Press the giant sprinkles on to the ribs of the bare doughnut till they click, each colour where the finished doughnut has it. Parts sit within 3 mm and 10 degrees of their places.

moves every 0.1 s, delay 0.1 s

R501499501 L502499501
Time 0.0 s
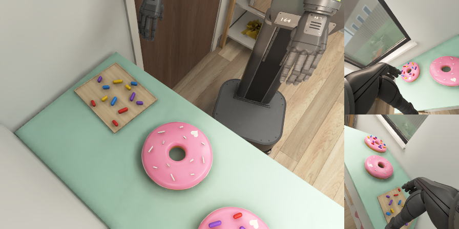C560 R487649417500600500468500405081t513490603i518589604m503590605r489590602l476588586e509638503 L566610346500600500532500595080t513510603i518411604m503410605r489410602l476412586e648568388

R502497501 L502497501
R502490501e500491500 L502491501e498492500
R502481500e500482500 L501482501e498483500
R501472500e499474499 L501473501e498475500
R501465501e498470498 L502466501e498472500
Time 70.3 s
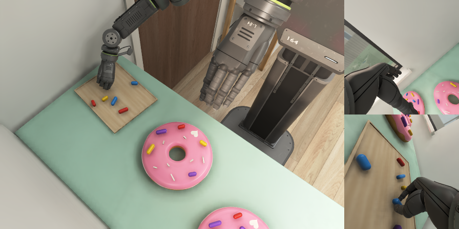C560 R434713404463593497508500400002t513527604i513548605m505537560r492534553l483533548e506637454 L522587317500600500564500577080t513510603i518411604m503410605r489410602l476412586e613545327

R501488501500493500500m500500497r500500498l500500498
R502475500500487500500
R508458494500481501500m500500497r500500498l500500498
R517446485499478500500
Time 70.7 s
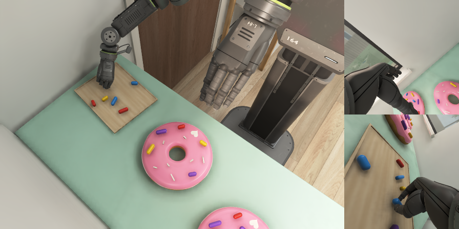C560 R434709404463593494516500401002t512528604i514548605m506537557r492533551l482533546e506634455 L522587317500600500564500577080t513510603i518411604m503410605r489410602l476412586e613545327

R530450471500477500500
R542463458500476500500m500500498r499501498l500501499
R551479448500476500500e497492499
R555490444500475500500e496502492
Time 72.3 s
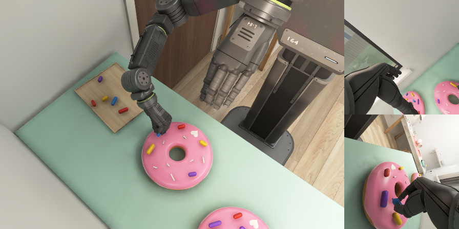C560 R492695341486593465594500465003t513528604i514548605m506538553r492535547l482535543e502644429 L522587317500600500564500577080t513510603i518411604m503410605r489410602l476412586e613545327

hold
hold
R502500500
hold
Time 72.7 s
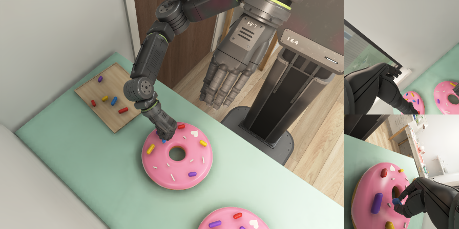C560 R495696338489593464596500470003t513528604i514548605m506538553r492535547l482535543e502645427 L522587317500600500564500577080t513510603i518411604m503410605r489410602l476412586e613545327

hold
hold
R500504500
R498509499
R498511499
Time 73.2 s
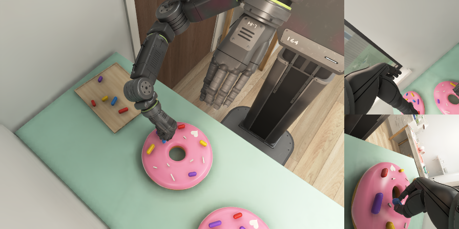C560 R494697338489593464596500470003t513528604i514548605m506538553r492535547l482535543e503645426 L522587317500600500564500577080t513510603i518411604m503410605r489410602l476412586e613545327

R499511499500501500500
R501508499
R501507500
hold
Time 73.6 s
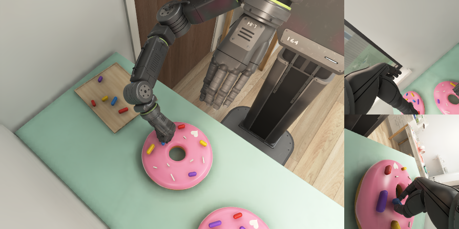C560 R494701338489593464595500470003t513528604i514548605m506538553r492535547l482535543e503647425 L522587317500600500564500577080t513510603i518411604m503410605r489410602l476412586e613545327

hold
hold
hold
hold
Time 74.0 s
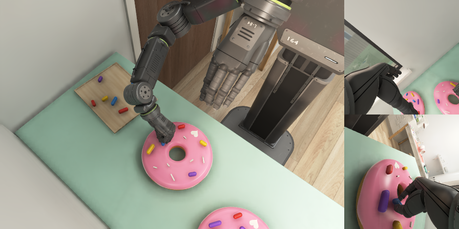C560 R494701338489593464595500470003t513528604i514548605m506538553r492535547l482535543e503647425 L522587317500600500564500577080t513510603i518411604m503410605r489410602l476412586e613545327

R502502500t503518493i503483493r500501500
R502505500t503523490i504479490
R502507500i502478489
R502508501t503523490i502478489
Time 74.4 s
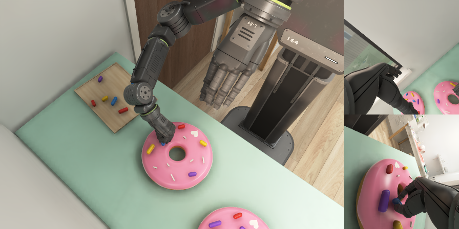C560 R494702338489593464595500469002t512528604i515548605m506538553r492536547l482535543e504647425 L522587317500600500564500577080t513510603i518411604m503410605r489410602l476412586e613545327

R502508500
Rt505523491r500501499
hold
Ri504480490
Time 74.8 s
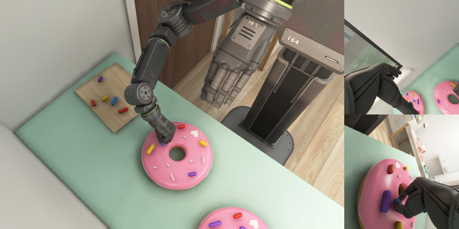C560 R494702338489593464595500469002t512528604i514547605m506538553r492536547l482535543e504647425 L522587317500600500564500577080t513510603i518411604m503410605r489410602l476412586e613545327

R501506500
hold
R501505500t504518494i503485494
R501501500t502506498i501495498
R501497500t500499500i499500500
R502496501t499499500i498501500
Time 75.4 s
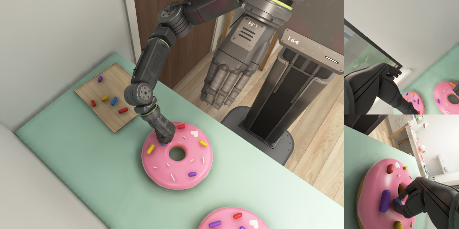C560 R494702338489593464595500469004t512526604i514548605m506538553r492537547l482535543e504647425 L522587317500600500564500577080t513510603i518411604m503410605r489410602l476412586e613546327

R501493500t499498500i499501500
R501484501502506499500t500498500i500502500
R499476505505512498500t500495500i500506500m500500501r500499501l500500501
R490475523508520497500t500497500i499507500m500500502l500499503
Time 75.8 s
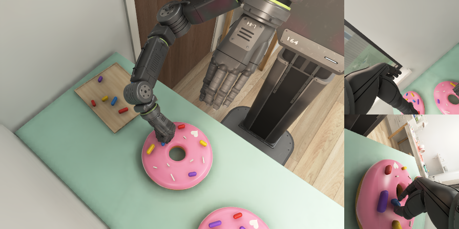C560 R493699338488594467594500465009t512523604i513551605m506538553r492536547l482535543e503646426 L522587317500600500564500577080t513510603i518411604m503410605r489410602l476412586e613545327

R480479544510526495500m500499506r500498505
R472486561511529493500t501500500m500499503r500499503l501499504e496471551
R467492569512531492500i500501500m500499505r500499506l501499503
R465496572511531491500m500500505l500499503
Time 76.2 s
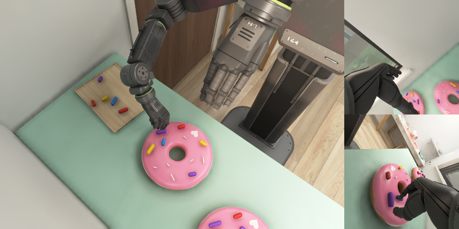C560 R486693355486597482579500439012t512522604i512557605m506536558r492534552l482533548e502638441 L522587317500600500564500577080t513510603i518411604m503410605r489410602l476412586e613545327

R464498572511531490500
R464498573509531489500r500500502
R464499573508531488500l501500501
R463500574507532488500
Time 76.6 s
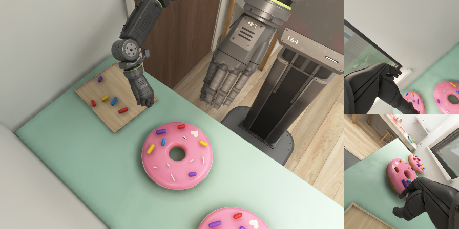C560 R473693381496600497550499413013t513522604i513557605m506537562r492534555l482533550e503627455 L522587317500600500564500577080t513510603i518411604m503410605r489410602l476412586e613545327

R464503574507532487500
R465512571506531487500
R468523565504531487500
R475533549503528488500
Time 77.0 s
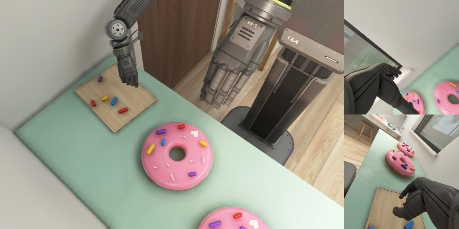C560 R463697401509600501522499402013t513522604i513557605m506537562r492534556l483533550e505621462 L522587317500600500564500577080t513510603i518411604m503410605r489410602l476412586e613545327

R484536532502525490500
R493529517502517493500
R499518507501510496500
R501508502
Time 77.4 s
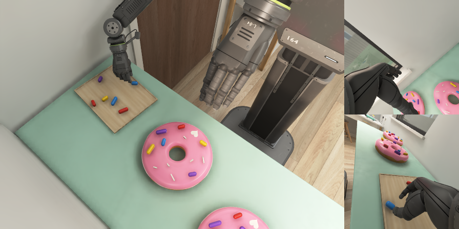C560 R459706409519598500499500400013t513522604i513557605m506537562r492534556l483533550e506627461 L521587317500600500564500577080t513510603i518411604m503410605r489410602l476412586e613545327

hold
hold
hold
hold
R507503500
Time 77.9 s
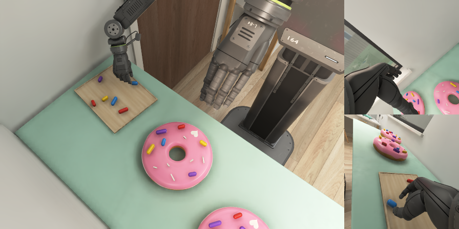C560 R459707409519598499498500400013t513522604i513557605m506537562r492534556l483533550e506627460 L522587317500600500564500577080t513510603i518411604m503410605r489410602l476412586e613545327

R511507499e500498501
R512512499
R508513500t500502500i500497500
R504511500t500504500i500495500
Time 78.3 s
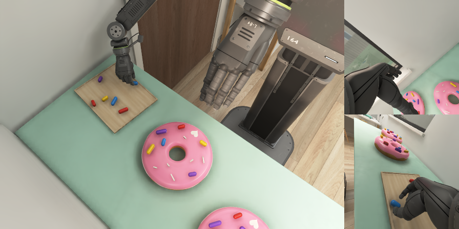C560 R462711409519598500498500400012t513522604i513557605m506537562r492534556l483533550e506627461 L522587317500600500564500577080t513510603i518411604m503410605r489410602l476412586e613545327

R502508500t500504500
Rt500504500i501495500
Rt500504500i501495500
Rt500504500i501495500
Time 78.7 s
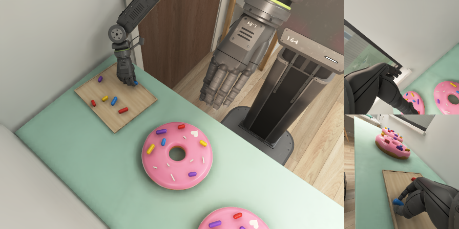C560 R462713409519598500498500400004t513527604i513551606m506537562r492534556l483533550e506629460 L522587317500600500564500577080t513510603i518411604m503410605r489410602l476412586e613545327

Rt500499500i500499500
Rt500504499i500495498r500500499
Rt501509497i501491496m500500497r500500497l500500498
Rt501512496i502489496
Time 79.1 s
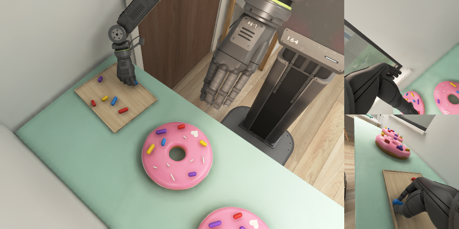C560 R462713409519598500498500400003t513527604i513549605m506537560r492534554l482533549e506629460 L522587317500600500564500577080t513510603i518411604m503410605r489410602l476412586e613545327

hold
R501497500t501512496m500500497r500500498l501500498
R502488500500502500500t501511497r500500498
R502475499500503500500i501489496m500500497r500500498l501500498
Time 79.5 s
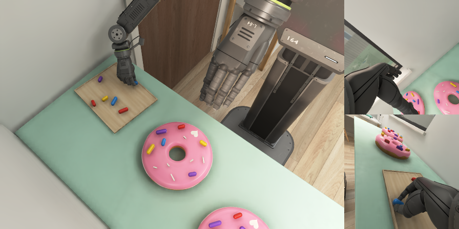C560 R462712409519598499498500400002t513528604i514549605m506537557r492534552l483533547e506628460 L522587317500600500564500577080t513510603i518411604m503410605r489410602l476412586e613545327

R504458490500505500500
R507446478500505500500m500500497r500500498l500500498
R513451457500506500500
R517464438500506500500
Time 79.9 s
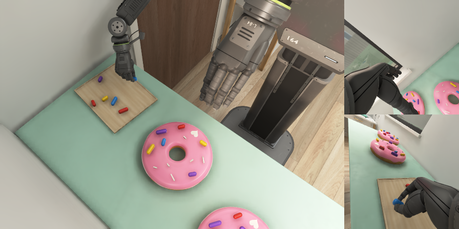C560 R463698403519598499492501400002t513528604i513549605m506537554r492534550l483533545e506618464 L522587317500600500564500577080t513510603i518411604m503410605r489410602l476412586e613545327

R520479423499506500500i502489496m500501498r499501498l500501499
R521490416499505500500
R522495413499506500500
R522497412499506500500
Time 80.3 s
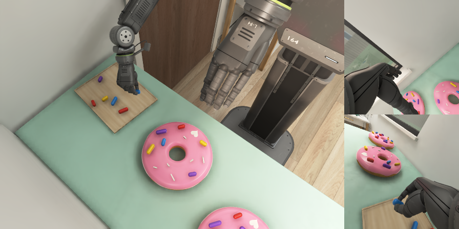C560 R469694378519598498486501401003t513528604i513549605m506538553r492534548l482534544e504625458 L522587317500600500564500577080t513510603i518411604m503410605r489410602l476412586e613545327

R522497412499506501500r500501499l500501499
R523497412499506501500e490531443
R523497412499506501500
R523498412500506501500
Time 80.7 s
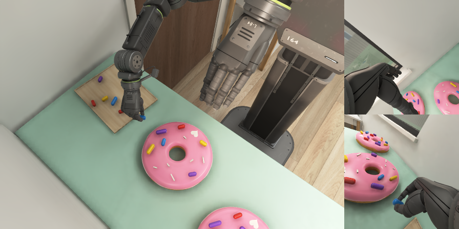C560 R476693347519598496479500402003t513528604i513549605m506538553r492535547l482535543e501636441 L522587317500600500564500577080t513510603i518411604m503410605r489410602l476412586e613545327

R522500414500506501500
R522502418500506501500
R519505430500506501500
R516508446500506501500
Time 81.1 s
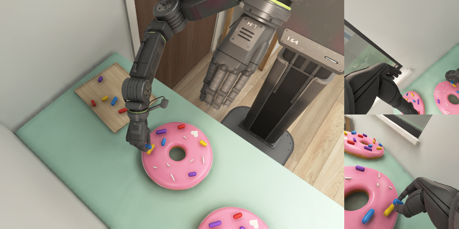C560 R482694324519598496474501403003t513528604i513549605m506538552r492535547l482535543e501642419 L522587317500600500564500577080t513510603i518411604m503410605r489410602l476412586e613545327

R510508466
R506507483499503500500
hold
hold
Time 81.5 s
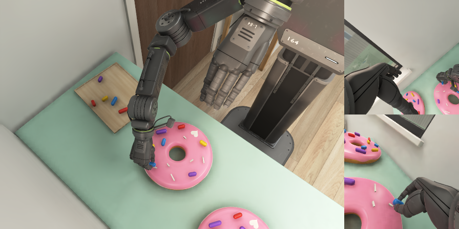C560 R484696315518598494470500404003t513528604i513549605m506538552r492535547l482535543e503645411 L522587317500600500564500577080t513510603i518411604m503410605r489410602l476412586e613545328

hold
hold
hold
hold
R507504500500503500500
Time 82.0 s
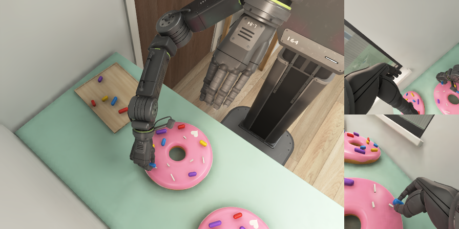C560 R484697315518598494470500405003t513528604i513549605m506538552r492535547l482535543e503645411 L522587317500600500564500577080t513510603i518411604m503410605r489410602l476412586e613545327

R511508500500505500500
R511511500500505501500
R507510500
R504508500
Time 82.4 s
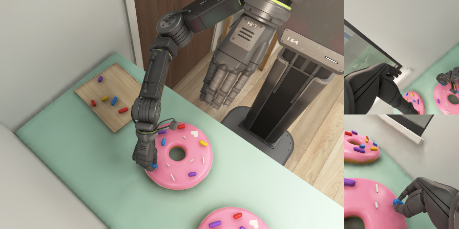C560 R486699315518598493466500406003t513528604i513549605m506538552r492535547l482535543e504646412 L522587317500600500564500577080t513510603i518411604m503410605r489410602l476412586e613545327

R502507500
hold
hold
hold
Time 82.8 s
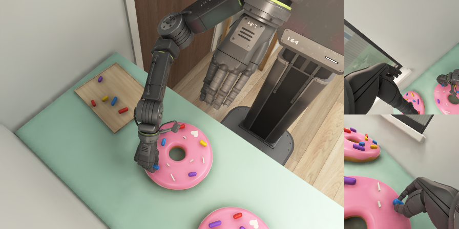C560 R486701315518598493465500406003t513528604i513549605m506538552r492535547l482535543e505647412 L522587317500600500564500577080t513510603i518411604m503410605r489410602l476412586e613545327

hold
R501502500t502513495i502487495r500501500
R501504500t503521491i504480491m500500501
R502507500t503522491i504479490
R502508500t503522491i504478490
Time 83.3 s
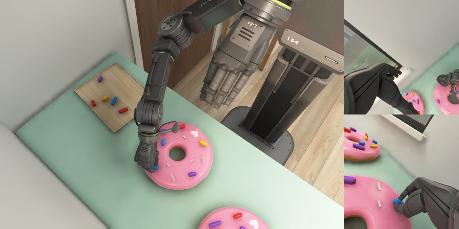C560 R486702315517598493465499406002t513529604i513549605m506538553r492536547l482535543e505648411 L522587317500600500564500577080t513510603i518411604m503410605r489410602l476412586e613545327

R501508500
Ri504479490m500500499
hold
hold
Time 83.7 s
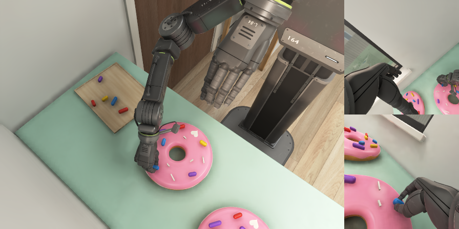C560 R486702315517598492465499406002t513529604i514548605m506538553r492536547l482535543e505648411 L522587317500600500564500577080t513510603i518411604m503410605r489410602l476412586e613545327

hold
R502501501t502517494i503484494
R502497501t501506498i501495498
R502495500t500499500i499500500
R502493500501501500500t500498500i499501500
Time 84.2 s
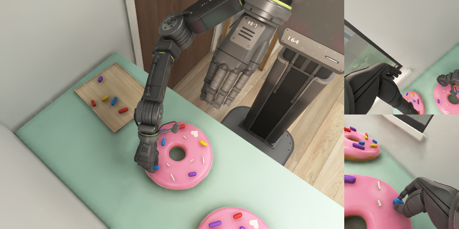C560 R486702315517598493465499406003t513528604i515549605m506538552r492536547l482535543e505648411 L521587317500600500564500577080t513510603i518411604m503410605r489410602l476412586e613545327

R501485501501505501500t500498500i499501500
R498476506501509502500t500499500i499502500
R485475521501513503500t500496500i499505500m500500502r500499501l500500501e490487520
R468478538501515503500i500506500m500498503r500499504l501498502
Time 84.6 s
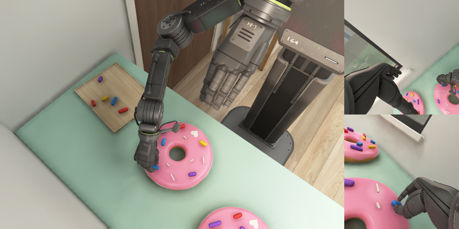C560 R485697317515599493458500409007t513525604i513552605m506538553r492536548l482535543e503646414 L522587317500600500564500577080t513510603i518411604m503410605r489410602l476412586e613545327

R454486552502515503500m499500504r500499503l500499504
R448492560502515503500m500498504r500498503l500499503
R445496563502515503500m500499506r500498503
R444498564503515504500m500499504l500500501
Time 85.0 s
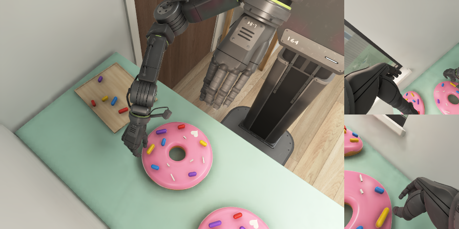C560 R471694331512599492445500416011t513522604i513556605m506536557r492534551l482533547e500640428 L521587317500600500564500577080t513510603i518411604m503410605r489410602l476412586e613545327

R444498565503515504500i499501500l500500501
R444498565503516503500m500501502r500500502l500500501
R443499565503516503500l500500501
R443499565503516503500l500500501
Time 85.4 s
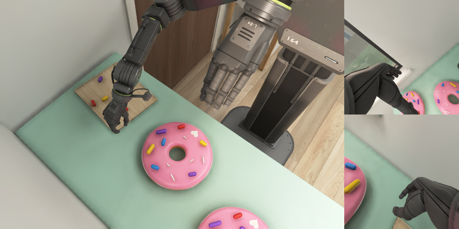C560 R453693352507600494432500427012t513522604i512557605m506536561r492533554l482533548e500636439 L522587317500600500564500577080t513510603i518411604m503410605r489410602l476412586e613545327

R443499564503515503500r500501501l501500502e499486516
R444501564503515503500
R446511561503515503500
R451522556504516503500
